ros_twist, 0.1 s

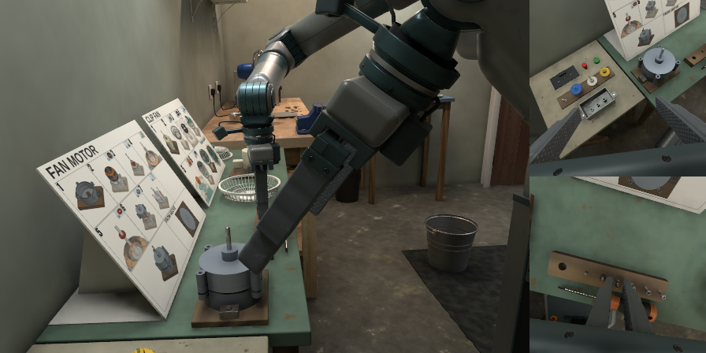R 472 -256 53, 0 0 -100, -8 -100 0, 17. L 520 216 235, 45 -36 -82, -63 -78 0, 128. Base. Camera 603 570 403, -16 -94 -30, -98 18 -5

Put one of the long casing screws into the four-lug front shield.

right_twist: {linear: {x: 0.001, y: -0.004, z: 0.000}, angular: {x: 0.00, y: 0.00, z: 0.00}}
right_gripper: {position: 0.000}
left_twist: {linear: {x: 0.000, y: 0.000, z: 0.000}, angular: {x: 0.00, y: 0.00, z: 0.00}}
left_gripper: {position: 0.128}
cmd_vel: {linear: {x: 0.000, y: 0.000}, angular: {z: 0.00}}
